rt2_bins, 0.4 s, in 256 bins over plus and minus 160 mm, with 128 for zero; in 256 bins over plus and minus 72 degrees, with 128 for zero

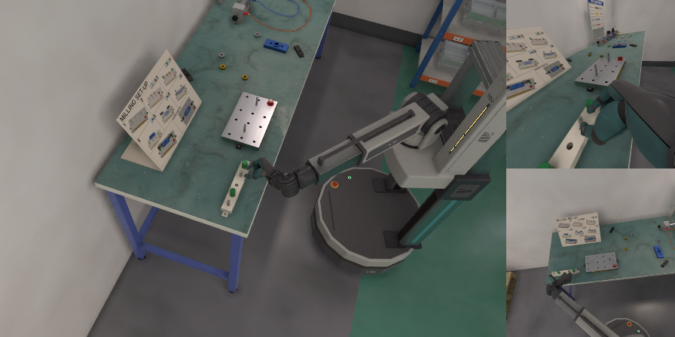R 747 193 70, 72 -12 -68, -16 -99 0, 6, tips 15 30 122, 16 65 122, 6 36 87, -9 31 78, -18 32 71. Base. Camera 833 1075 1415, -7 -55 -83, -100 1 7

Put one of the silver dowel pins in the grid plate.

0 129 128 126 128 128 128 240 128 128 128 128 127 128 128 128 128 128 128 128 128 128 128 128 128 128
